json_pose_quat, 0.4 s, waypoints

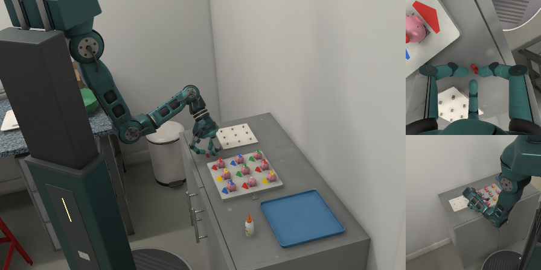R 338 -240 15, 0 0 -100, 38 92 0, 22, tips 0 -19 136, 16 9 136, -17 10 136. Base. Camera -816 -923 943, 72 44 -53, 46 -88 -11
{"arm": {"position": [0.338, -0.240, 0.015], "rotation": [0.001, 0.196, 0.981, 0.000], "gripper": 0.022, "thumb": [0.000, -0.019, 0.136], "index": [0.016, 0.009, 0.136], "middle": [-0.017, 0.010, 0.136]}, "base": [0.000, 0.000, 0.000]}

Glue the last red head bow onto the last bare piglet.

{"arm": {"position": [0.337, -0.240, -0.006], "rotation": [0.001, 0.192, 0.981, 0.000], "gripper": 0.021, "middle": [-0.018, 0.010, 0.136]}}
